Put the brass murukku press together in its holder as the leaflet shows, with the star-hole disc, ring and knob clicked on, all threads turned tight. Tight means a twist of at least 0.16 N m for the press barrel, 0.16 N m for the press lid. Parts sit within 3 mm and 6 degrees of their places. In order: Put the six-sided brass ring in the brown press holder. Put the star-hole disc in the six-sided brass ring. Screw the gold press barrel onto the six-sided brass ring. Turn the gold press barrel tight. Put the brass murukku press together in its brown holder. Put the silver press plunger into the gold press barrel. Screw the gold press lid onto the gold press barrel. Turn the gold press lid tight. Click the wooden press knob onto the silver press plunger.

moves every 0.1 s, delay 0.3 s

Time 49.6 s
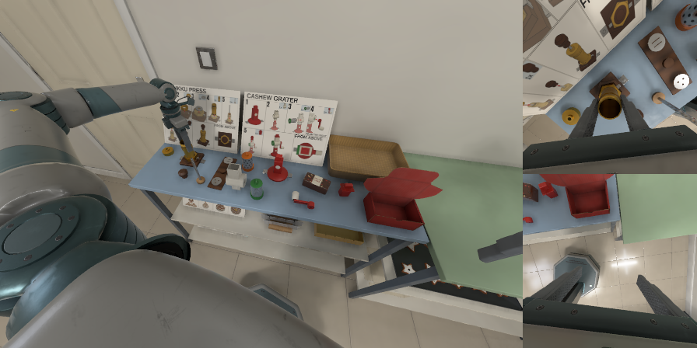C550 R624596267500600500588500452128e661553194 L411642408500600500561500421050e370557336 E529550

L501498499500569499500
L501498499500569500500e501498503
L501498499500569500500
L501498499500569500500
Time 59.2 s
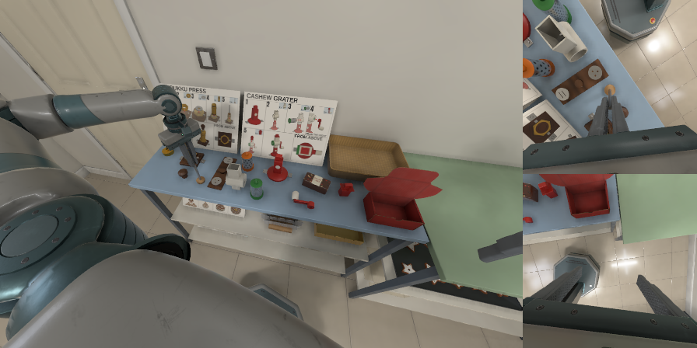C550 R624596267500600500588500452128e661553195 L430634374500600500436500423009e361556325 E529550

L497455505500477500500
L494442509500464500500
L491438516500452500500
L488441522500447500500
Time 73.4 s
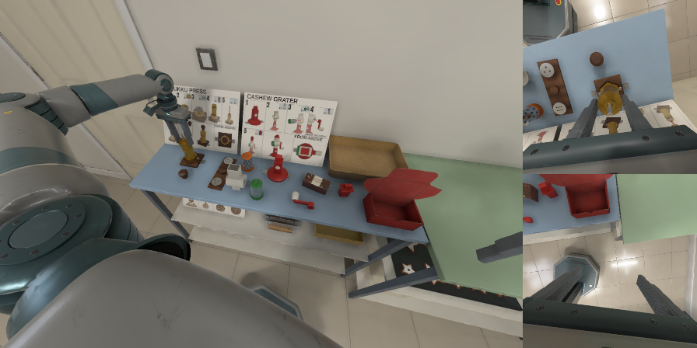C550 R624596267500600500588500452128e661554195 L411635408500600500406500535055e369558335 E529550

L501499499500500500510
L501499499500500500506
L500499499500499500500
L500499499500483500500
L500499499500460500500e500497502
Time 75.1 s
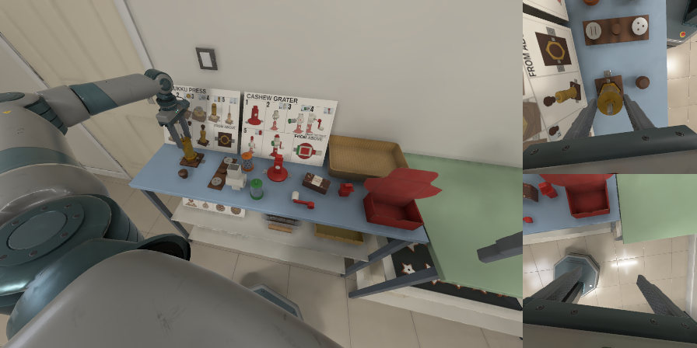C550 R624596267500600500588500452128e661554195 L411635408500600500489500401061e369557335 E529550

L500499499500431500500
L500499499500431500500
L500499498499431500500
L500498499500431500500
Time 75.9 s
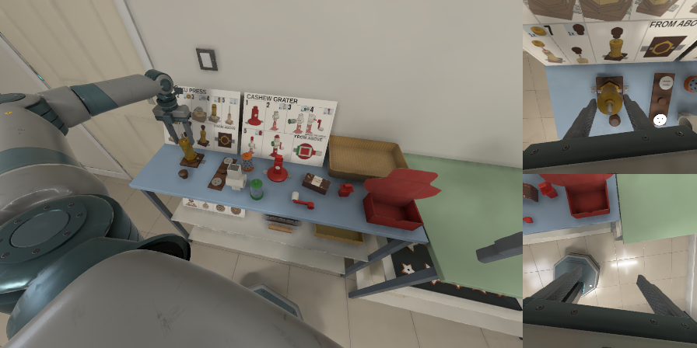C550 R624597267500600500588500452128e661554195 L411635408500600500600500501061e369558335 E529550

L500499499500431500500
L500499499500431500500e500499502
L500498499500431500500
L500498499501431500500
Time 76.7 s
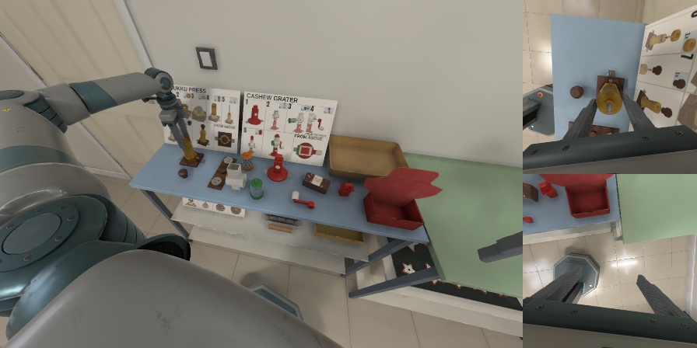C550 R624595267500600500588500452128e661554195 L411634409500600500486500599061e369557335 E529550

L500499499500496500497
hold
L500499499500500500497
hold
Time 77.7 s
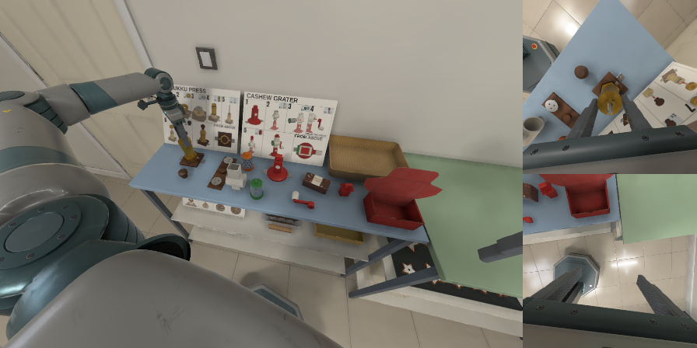C550 R624596267500600500588500452128e661554195 L411634408500600500440500580055e369557335 E529550

L500499499500569500500
L500499499500569500500
L500499499500569500500
L500499499500569500500e501498502
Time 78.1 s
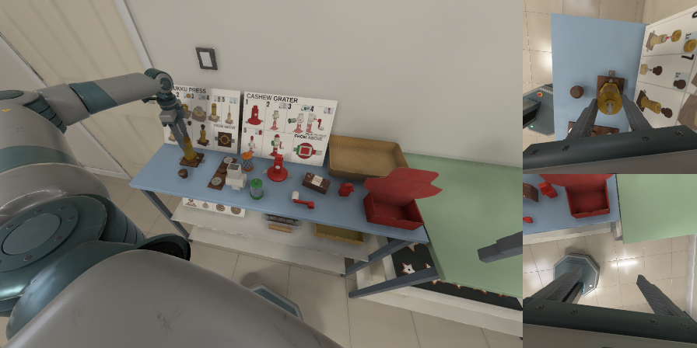C550 R624596267500600500588500452128e661554195 L411634408500600500507500600055e369557335 E529550

L500499499500570500500
L500499499500570500500
L500499499500569500500
L500499499500569500500
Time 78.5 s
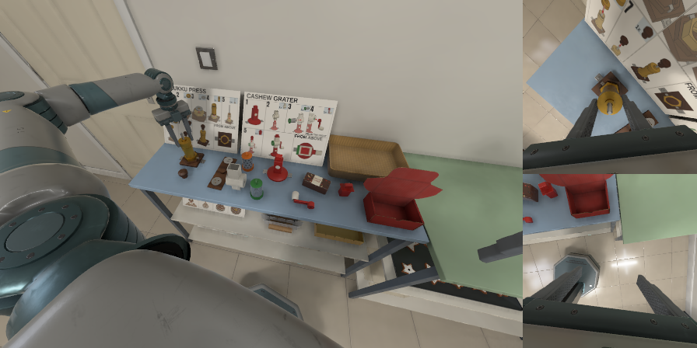C550 R624596267500600500588500452128e661554195 L411634408500600500579500561055e369557335 E529550

L500499499500569500500
L500499499500569500500
L500499499500569500500e501498502
L500499499500569499500
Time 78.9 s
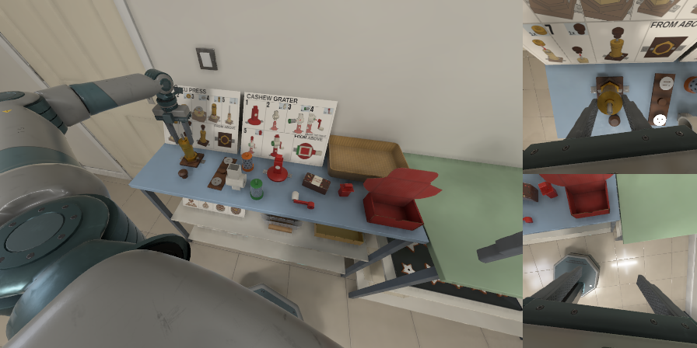C550 R624596267500600500588500452128e661554195 L411635408500600500598500481055e369557335 E529550

L500499499500569499500
L500499499500569500500
L500499499500569500500
L500498499500569500500
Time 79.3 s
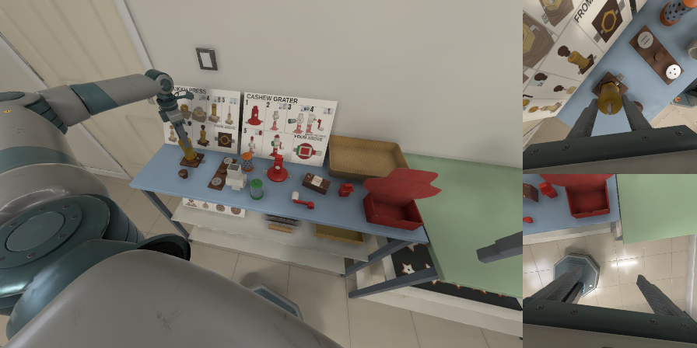C550 R624596267500600500588500452128e661554195 L411635408500600500551500414055e369557335 E529550

L500498499500569500500
L500498499501570500500
L500498499501570500500
L500498499501569500500
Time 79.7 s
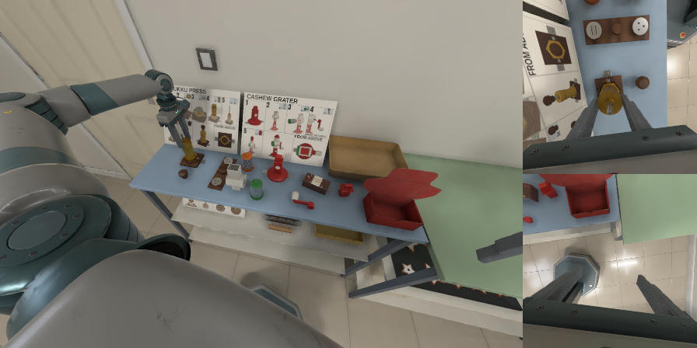C550 R624596267500600500588500452128e661554195 L411635408500600500470500405055e369558335 E529550

L500498499500569500500e501497503
L500498499500569500500
L500498499500564500500
L500498499500543500500
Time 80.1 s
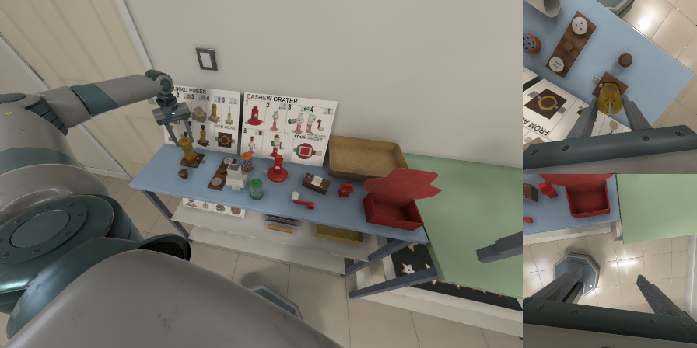C550 R624596267500600500588500452128e661554195 L411635408500600500408500460055e369558335 E529550

L500498499500521500500
hold
hold
hold
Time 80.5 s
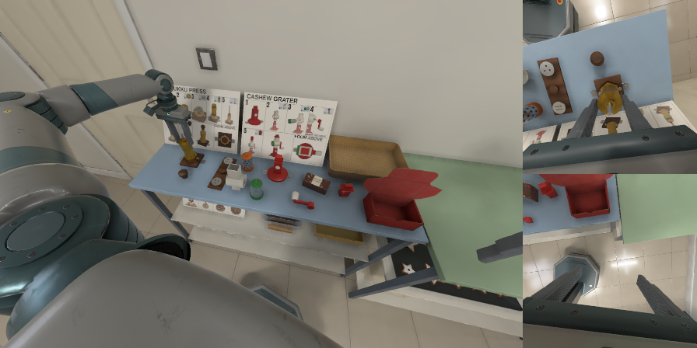C550 R624596267500600500588500452128e661554195 L411635408500600500406500534055e369557335 E529550

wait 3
L500497499
hold
hold
L500497499500500500510
L500497499501500500506
hold
L500499498
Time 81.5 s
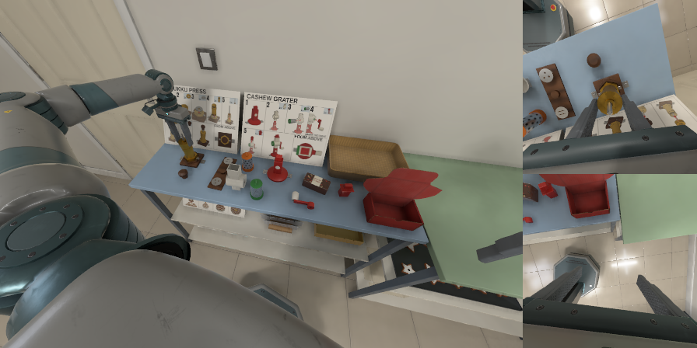C550 R624596267500600500588500452128e661554194 L411635408500600500408500538055e369557335 E529550

L500500498500495500500
L500499498500475500500
L500499499500452500500
L500499499500437500500
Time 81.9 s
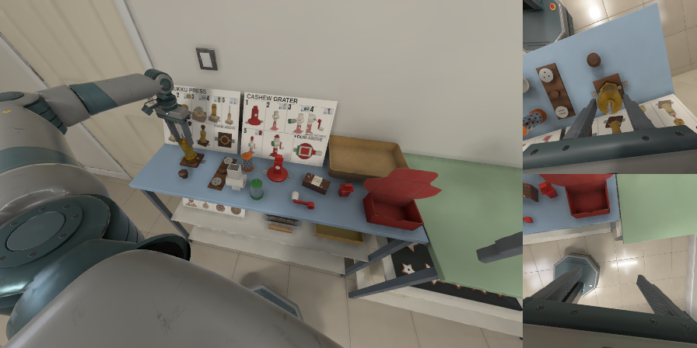C550 R624596267500600500588500452128e661554195 L411635409500600501408500538061e369557335 E529550

L500499499500432500500e501498503
L500499499500431500500
L501498499500431500500
L501498499500431500500
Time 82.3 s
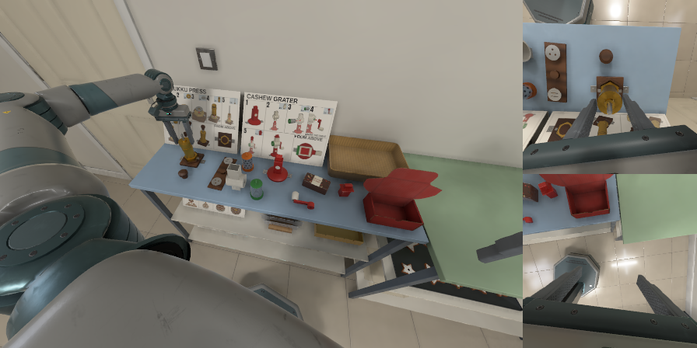C550 R624596267500600500588500452128e661554195 L411635408500600500400500493061e369558335 E529550

L500499498500431500500
L500499499500431500500
L499499499500431500500
L500499499500431500500e501498502
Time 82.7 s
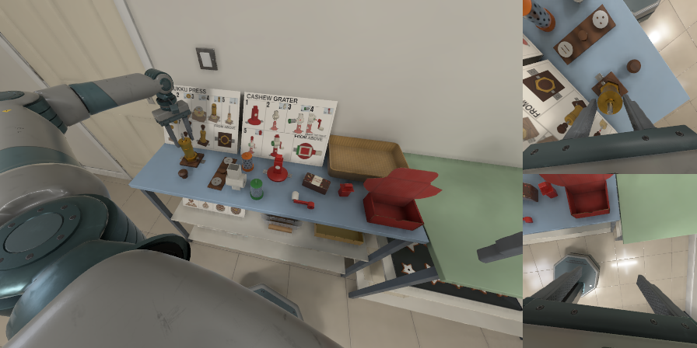C550 R624596267500600500588500452128e661554195 L411634408500600500439500421061e369557335 E529550

L500499499500431500500
L500499499500431500500
L500499498500431500500
L500499498500431500500
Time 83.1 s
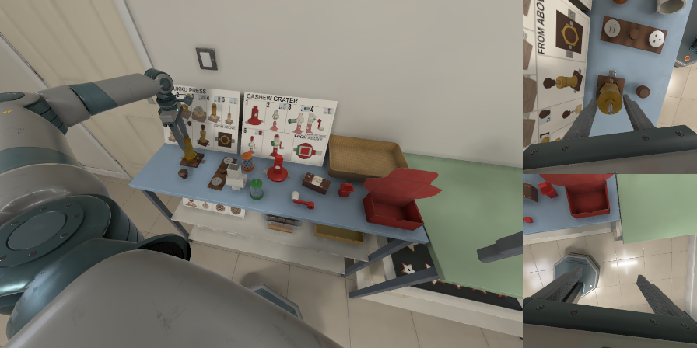C550 R624596267500600500588500452128e661554195 L411635408500600500519500402061e369557335 E529550

L500498499500431500500
L500498499500431500500
L500499499500431500500e501498503
L500499499500431500500
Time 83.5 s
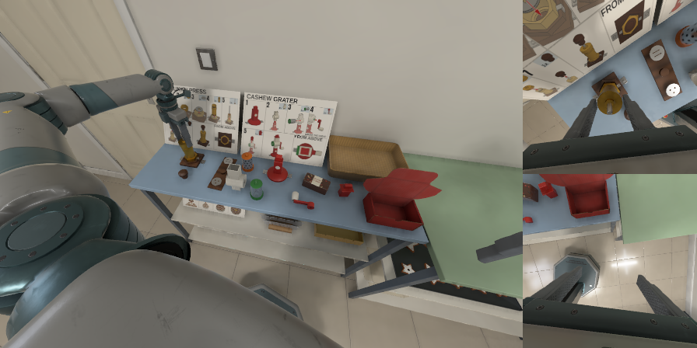C550 R624596267500600500588500452128e661554195 L411635408500600500586500449061e369557335 E529550

L501498499500431500500
L500499499500431500500
L500499499500431500500
L500499499500431500500
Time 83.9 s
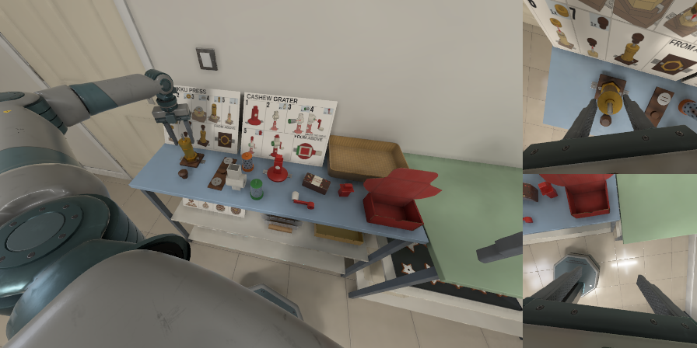C550 R624596267500600500588500452128e661554195 L411635408500600500595500530061e369557335 E529550

L500499498500431500500
L500498499500431500500e500498501
L500499498501431500500
L500498499501432500497
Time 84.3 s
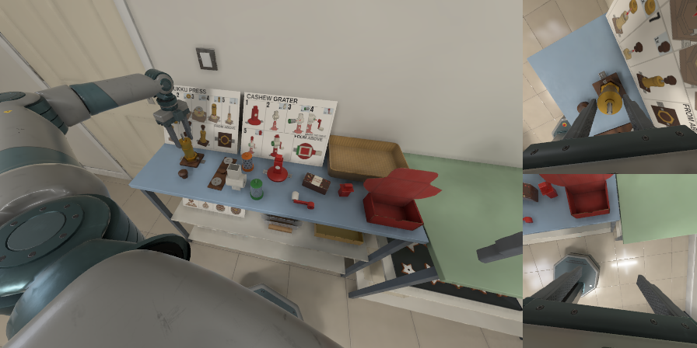C550 R624596267500600500588500452128e661554195 L411635408500600500540500591061e369557335 E529550

L500499499500450500500
L500499499500472500497
hold
L500499499500498500497
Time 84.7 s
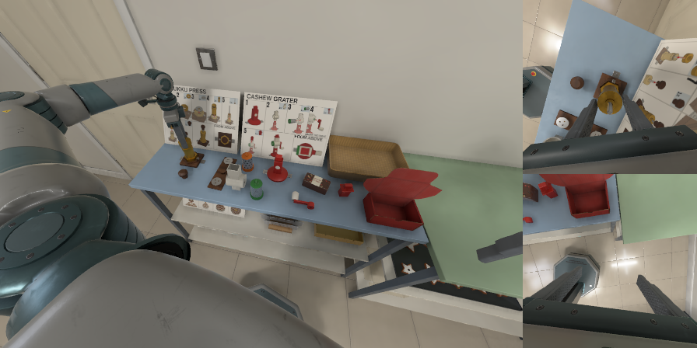C550 R624596267500600500588500452128e661554195 L411635408500600500459500591058e369557335 E529550

hold
L500499499500502500500
L500499499500520500496
L500499499500542500508
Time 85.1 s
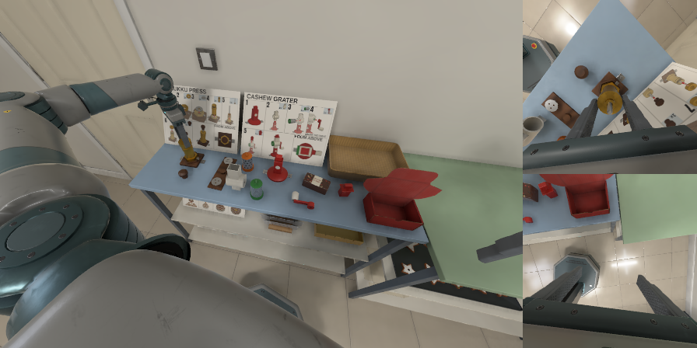C550 R624596267500600500588500452128e661554195 L411635408500600500438500578056e369557335 E529550

L500499499500560500500
L500499499500567500500
L500499499500569500500
L500499499500569500500
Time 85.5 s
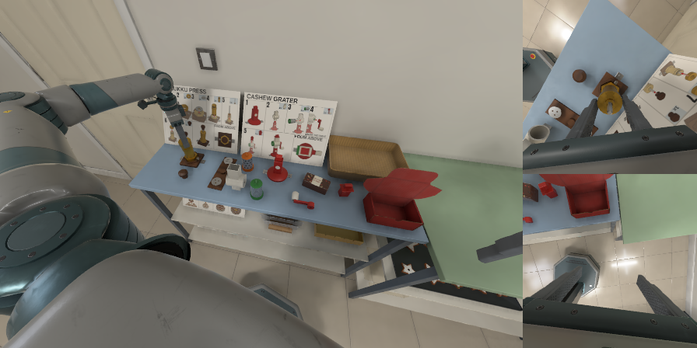C550 R624596267500600500588500452128e661554195 L411635408500600500455500590056e369557335 E529550

L500499499500569500500
L500499499500569500500
L500499499500569500500
L500499499500569500500
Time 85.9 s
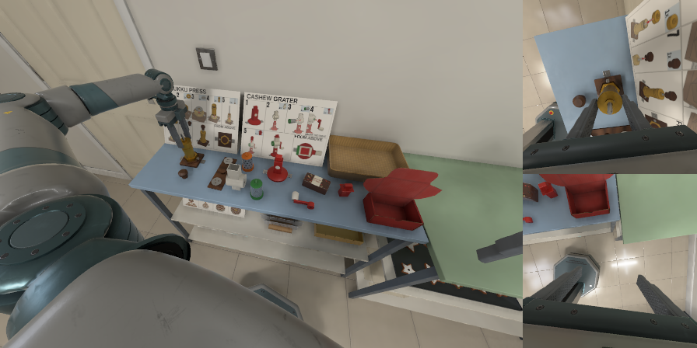C550 R624596267500600500588500452128e661554195 L411635408500600500536500593056e369558335 E529550

L500499499500569500500
L500499499500569500500
L500499499500569500500
L500499499500569500500
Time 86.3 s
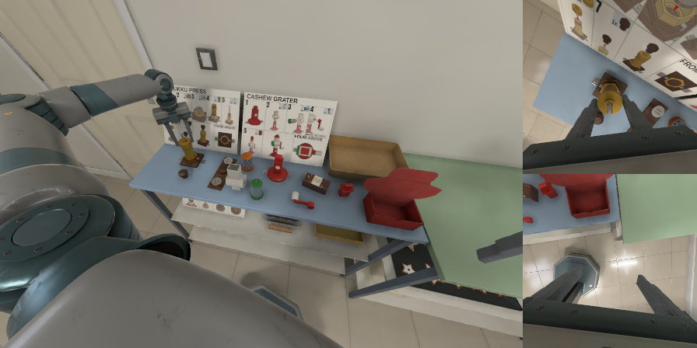C550 R624596267500600500588500452128e661554195 L411635408500600500594500535056e369558335 E529550

L500499499500569500500
L500499499500569500500
L500499499500569500500
L500499499500570500500
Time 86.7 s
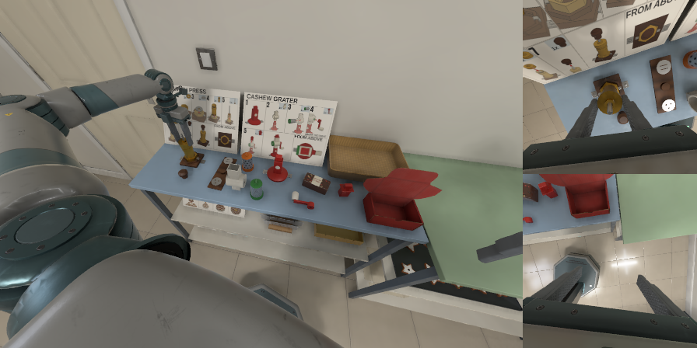C550 R624596267500600500588500452128e661554195 L411635408500600500588500453056e369559335 E529550

L500499499500570500500
L500499499500569500500
L500499499500569500500
L500499499500569500500
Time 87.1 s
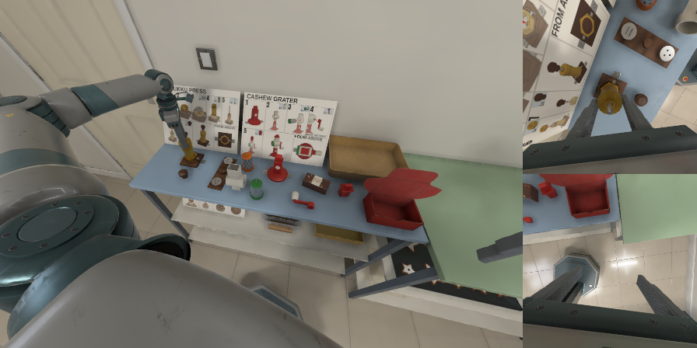C550 R624596267500600500588500452128e661554195 L411635408500600500524500403056e369559335 E529550

L500499499500569500500
L500499499500569500500
L500499499500569500500
L500499499500569500500
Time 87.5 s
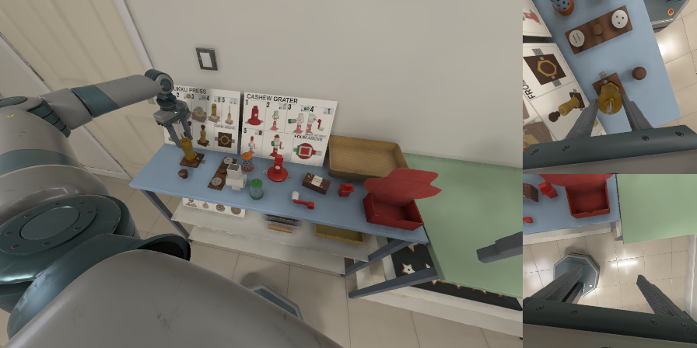C550 R624596267500600500588500452128e661554195 L411635408500600500443500418056e369560335 E529550

L500499499500569500500
L500499499500557500500
L500499499500534500500e501493503
L500499499500514500500
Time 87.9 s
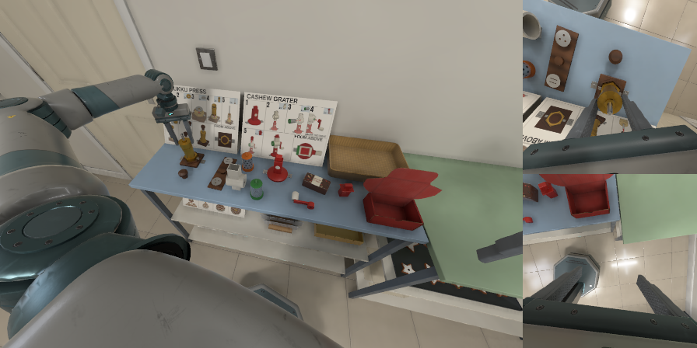C550 R624596267500600500588500452128e661554195 L411635408500600500401500488056e369560335 E529550

hold
hold
Le500494502
hold
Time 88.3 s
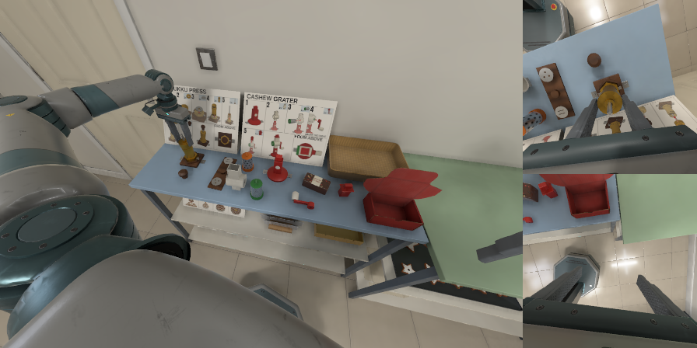C550 R624596267500600500588500452128e661554195 L411635408500600500408500538056e369559335 E529550

hold
hold
hold
L500499499500500500510
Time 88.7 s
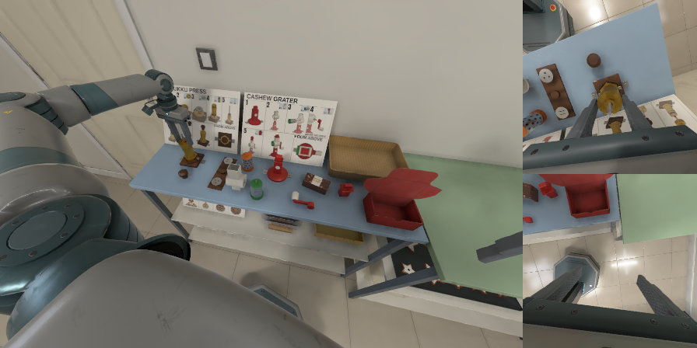C550 R624596267500600500588500452128e661554195 L411635408500600500408500539056e369557335 E529550

L500499499500500500505
hold
hold
L500498499500488500500
